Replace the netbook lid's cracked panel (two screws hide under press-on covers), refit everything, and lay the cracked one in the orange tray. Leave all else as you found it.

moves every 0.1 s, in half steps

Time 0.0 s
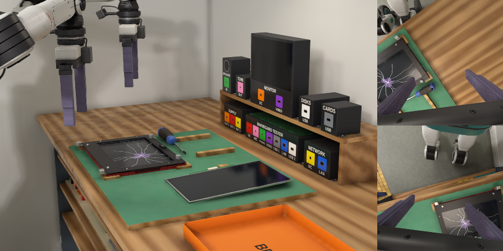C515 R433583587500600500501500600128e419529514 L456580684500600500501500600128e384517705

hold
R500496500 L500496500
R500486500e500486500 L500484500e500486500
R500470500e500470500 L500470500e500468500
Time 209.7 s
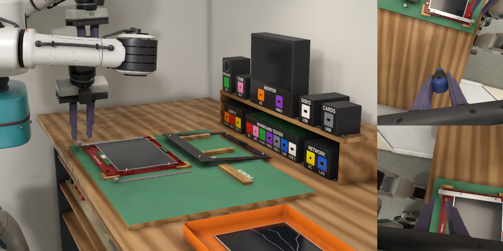C515 R426609635488595530592499539030e474540551 L421570703500600500431500428031e357529731

R549498407486500493500e511468424
R549498407486500493500e505474424
R549498407485500495500
R550498406483500493500
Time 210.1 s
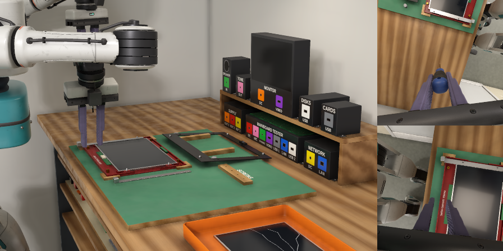C515 R437608614492598521592499539030e475535533 L421570703500600500431500428031e357529731

R549498404483500493500
R549498404485500495500
R550498406485500495500
R549498407485500495500
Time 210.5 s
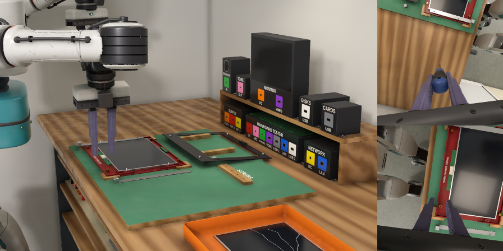C515 R448608593496599510592500539030e471532515 L421570703500600500431500428031e357529731

R549498407483500493500e474482430
R547496414486500493500
R528498447492500497500
hold
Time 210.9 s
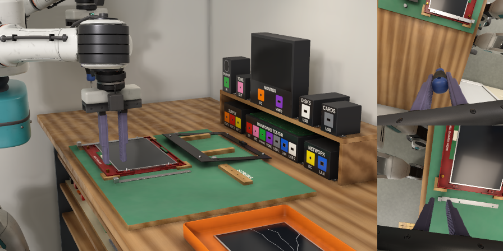C515 R456607576500600501592500539030e465530501 L421570703500600500431500428031e357529731

R500500500 L500500500
hold
hold
hold
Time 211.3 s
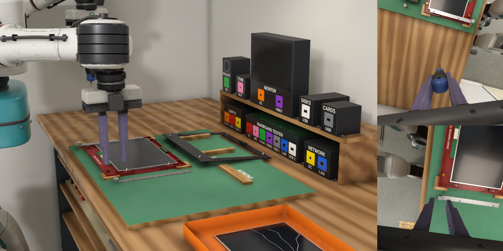C515 R456607575500600500592500539030e465529501 L421570703500600500431500428031e357529731

R500522500
R500544500
R500546500
R499538498
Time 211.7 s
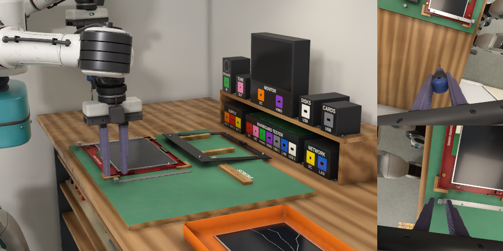C515 R456615575500600500592500539030e466533502 L421570703500600500430500428031e357529731

R500528500
R500520500
R500512500
hold
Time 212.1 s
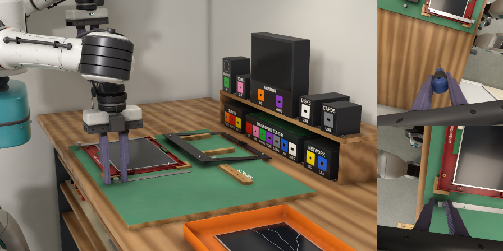C515 R456619575500600500592500539030e466536502 L421570703500600500431500428031e357529731

hold
R500498500500500500470
hold
R500500500
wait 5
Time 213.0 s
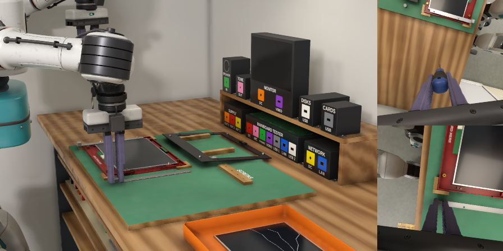C515 R456619575500600500592500539011e466536502 L421570703500600500431500428031e357529731

R500488500
R498474501
R488468511
R474470522e514480531
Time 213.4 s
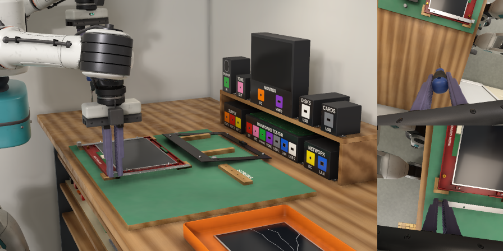C515 R455615576500600500592500539011e467534503 L421570703500600500431500428031e357529731

R459478538
R450488546
R467496532
R488500511500500500500
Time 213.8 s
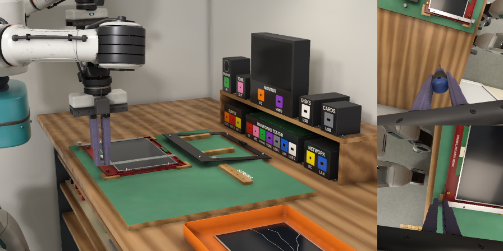C515 R447611584500600500592500539011e471532515 L421570703500600500431500428031e357529731

hold
hold
R500510500
R500518500
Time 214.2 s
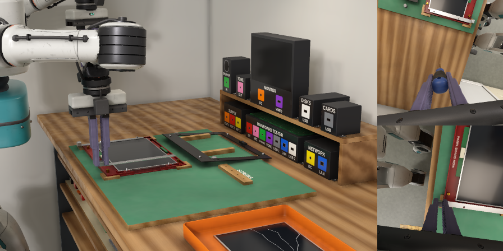C515 R447612585500600500592500539011e471533515 L421570703500600500431500428031e357529731

R500520500502500499500
R500518500
R500514500
R500510500
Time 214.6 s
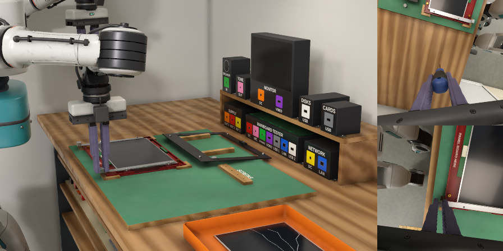C515 R447616585501600501592499539011e472535515 L421570703500600500431500428031e357529731

hold
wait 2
R500500500500500500515
hold
hold
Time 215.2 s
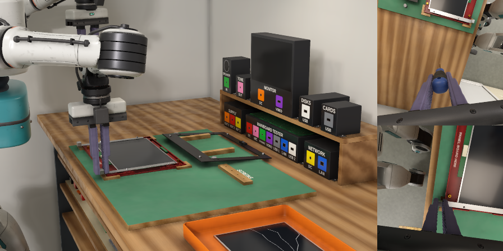C515 R447617585501600501592499539019e472535515 L421570703500600500431500428031e357529731

hold
hold
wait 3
R500488500
R504474502500500500526
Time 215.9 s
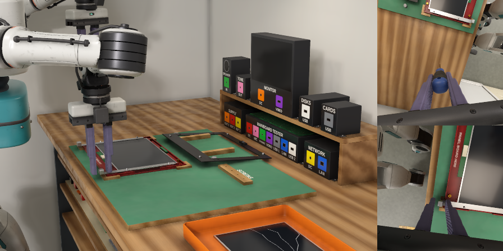C515 R447616585501600501592499539026e472535515 L421570703500600500431500428031e357529731

R516466515498500501500
R532466533
R550476552498500501500
R564486564498500504500
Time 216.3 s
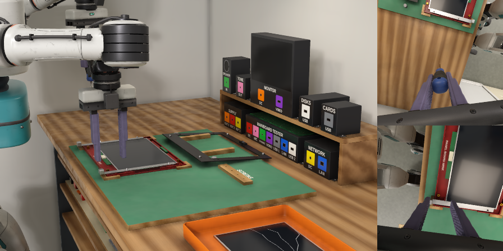C515 R453609591500600500592501539052e473531520 L421570703500600500431500428031e357529731

R569490570e510492557
R569492570500500503500e509492562
R569490570500500503500
R569490570498500501500
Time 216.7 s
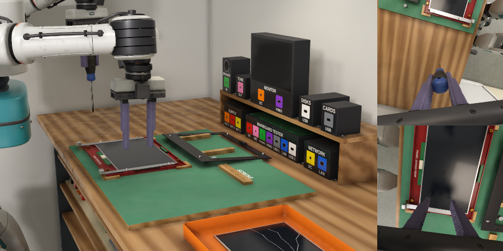C515 R469607607496600498592505539052e475530533 L421570703500600500431500428031e357528731

R569492570498500501500
R569490570500500503500
R569490570
R571492569500500500500
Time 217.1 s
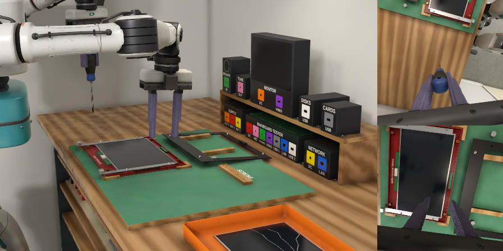C515 R484604622493600497592508539052e474531551 L421570703500600500431500428031e357529731

R564492564500500500500
R558494558500500500500
R545496543500500500500
R520498520
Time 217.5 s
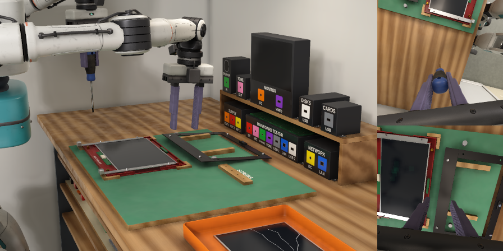C515 R497603635490599497591510539052e469532570 L421570703500600500431500428031e357529731

hold
hold
hold
R503526500
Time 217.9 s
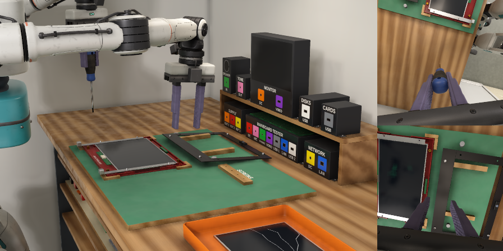C515 R497603635491600497592509539052e469532571 L421570703500600500431500428031e357529731

R503550500
R502554499
R500544500
R498534501
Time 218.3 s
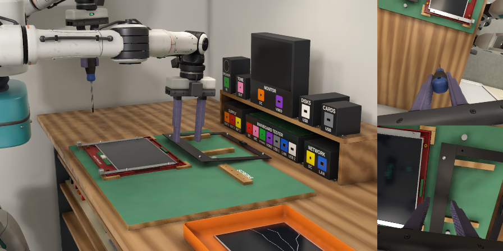C515 R498613635491600497592509539052e468538571 L421570703500600500431500428031e357529731

R500524500
R500514500
hold
hold
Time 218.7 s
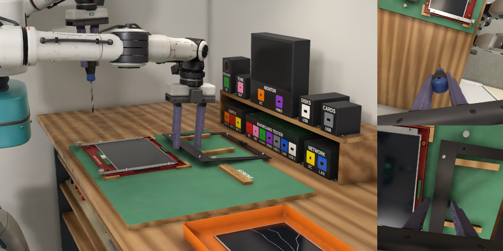C515 R497617635492600497592509539052e468540572 L421570703500600500431500428031e357529731

R500498500500500500460
R500498500500500500460
R500500500500500500460
hold
R500500500500500500462
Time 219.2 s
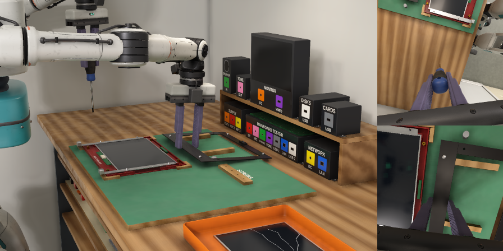C515 R497617635492600497592509539038e468540572 L421570703500600500431500428031e357529731

hold
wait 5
R500488500
R496474498
R481468493
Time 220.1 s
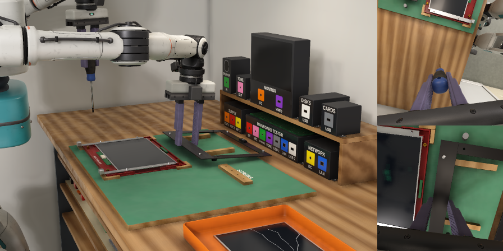C515 R497614635492600497592509539038e468538571 L421570703500600500431500428031e357529731

R458470486500500497500
R433480479
R415492473502500499500
R410498470502500499500
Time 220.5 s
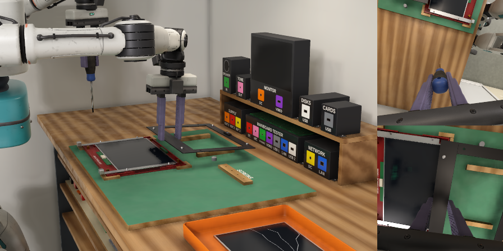C515 R484610631494600497592506539038e473534559 L421570703500600500431500428031e357529731

R407500470500500497500
R406500471500500497500
R407498470502500499500
R408498471502500499500e502488485
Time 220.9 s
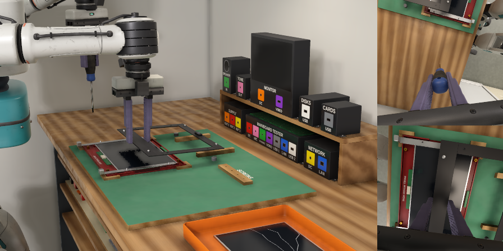C515 R463609624497600499592503539038e474532551 L421570703500600500431500428031e357529731

R408500471500500497500e500484494
R406500471500500497500
R414498474502500499500
R449498484
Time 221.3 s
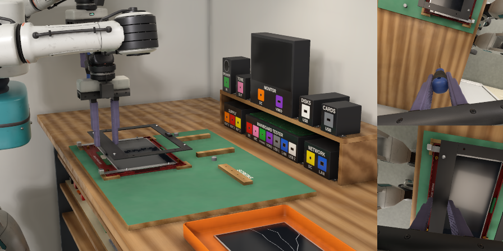C515 R443609618500600500592500539038e474530551 L421570703500600500430500428031e357529731

R483500493
hold
hold
hold
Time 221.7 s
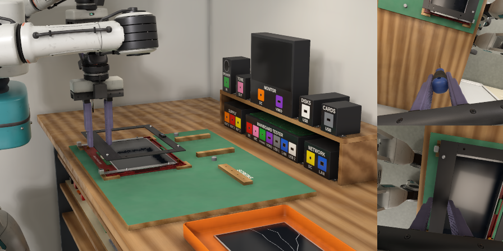C515 R441609617500600500592500539038e474530551 L421570703500600500430500428031e357529731

R500520500502500499500
R501538502
R500534503
R498520501
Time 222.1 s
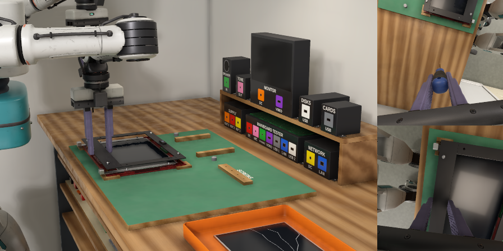C515 R441615618500600500592500539038e474533552 L421570703500600500431500428031e357529731

R500512500
R502506499
R503504500
R501504502
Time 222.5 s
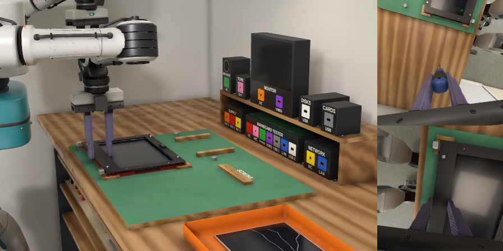C515 R441617618500600500592500539038e474534552 L421570703500600500431500428031e357529731

hold
R500502500
hold
hold
R500502500500500500512
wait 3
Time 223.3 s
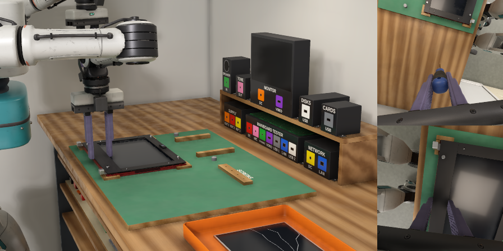C515 R441617618500600500592500539039e474535552 L421570703500600500431500428031e357529731

hold
hold
hold
hold
R500486500 L532498472500460500500
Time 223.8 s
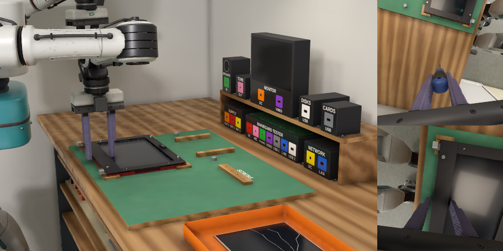C515 R441617618500600500592500539050e474535552 L422570703500600500434500425031e357529731

R502472496500502500500 L565498446500418500500e581478498
R516466478500506500500 L577500436500406500500e594474492
R528466457500512500500 L575500434502406499500e592476486
R541474435500518500500 L574498436502404499500e591476479
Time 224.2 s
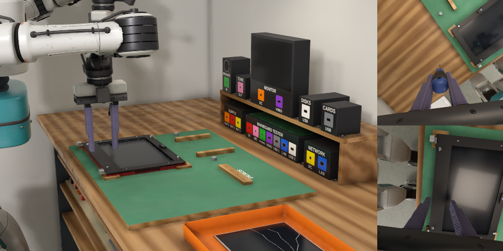C515 R445610611500600501594499533050e475530546 L438570688499600500499500400031e377524729

R551484418500522500500 L577498436500404497500
R554490413500522500500 L575498434500404497500
R554488413499522498500 L572498437499404498500
R554488413497524500500 L574498438499404498500
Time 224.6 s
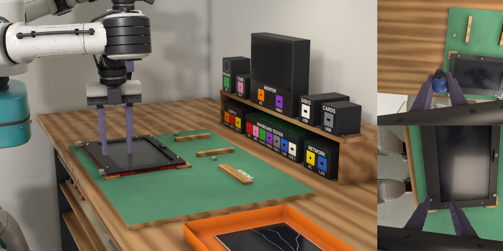C515 R457607592501600501599499516050e473528522 L455570674500600500567500426031e396520722

R556490412498524501500 L575500437502404499500
R557490413498524501500 L574500436502404499500
R554490413497524500500 L569498439500412497500e560478445
R555490414499524498500 L542498466499446498500
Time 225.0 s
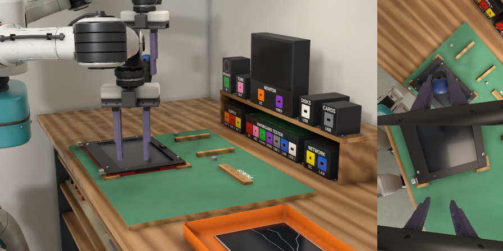C515 R469605572500600500600500497050e465528500 L470570660499600500599501483031e413515709

R557490413500522500500 L512498489499482498500
R554488413500522500500 L500500500
R554488413497524500500e453494446
R557490413497524500500
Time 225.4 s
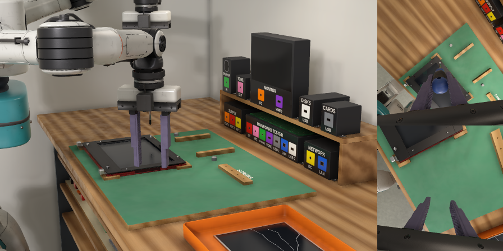C515 R481602552500600501598500479050e453529484 L471570660500600500599500486031e414515708

R552490420499522498500
R532494451499514498500
R510498484
hold
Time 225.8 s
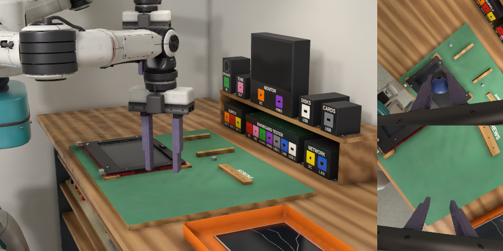C515 R487601543500600500596500471050e447529479 L471570660500600500599500486031e414515707

hold
hold
hold
L500514500500508500500
L500528500500516500500
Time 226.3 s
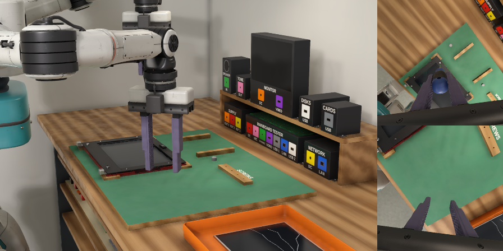C515 R487601543500600500596500471050e447529479 L471571660500600500599500484031e414516708

L500534500500520500500
L499534498500520500500
L499526498500512500500
L500518500500512500500
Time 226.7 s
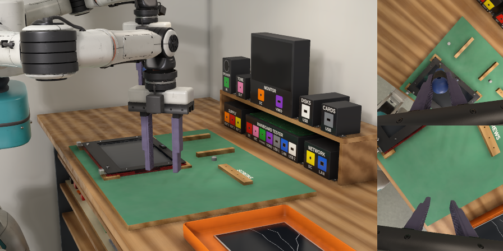C515 R487601543500600500596500471050e447529479 L471578660500600500596500471031e414519709

L500510500500548500500
L498506501500588500500
L498504501498606501500
L498504501498610501500
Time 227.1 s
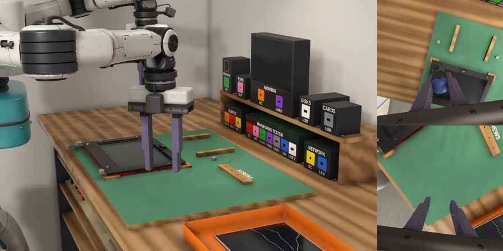C515 R487601543500600500596500471050e447529479 L471579660500600500566500424031e414521709

L498504501500610500500e500506503
L498504501500612500500
L500504503500612500500
L500504503500610500500
